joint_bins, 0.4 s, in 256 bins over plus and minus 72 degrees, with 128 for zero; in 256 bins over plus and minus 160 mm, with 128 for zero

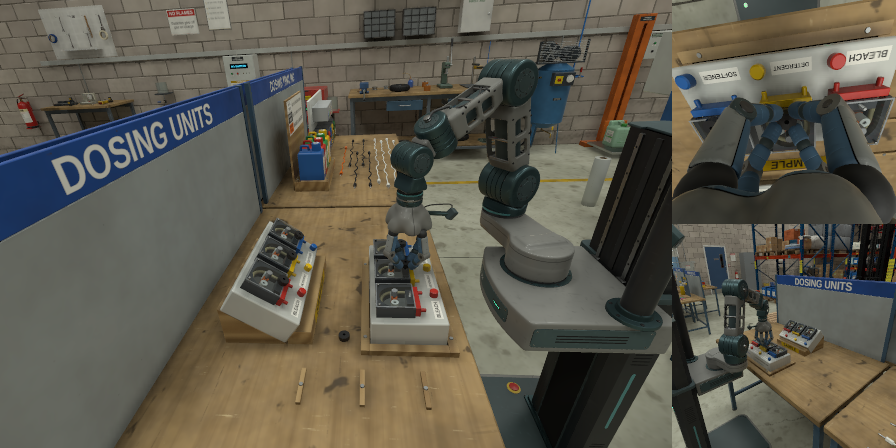R joints 78 -109 8 117 0 55 -7, 376 3 129, 0 0 -100, 79 61 0, 18, tips 0 -15 157, 21 0 156, 0 22 157, -17 0 156. Torso joints 577. Base. Camera 474 723 612, 9 -88 -46, -100 -8 -5

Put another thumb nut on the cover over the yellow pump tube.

137 120 133 122 128 130 211 5 128 128 128 128 128 128 128 128 128 128 128 128 128 128 128 128
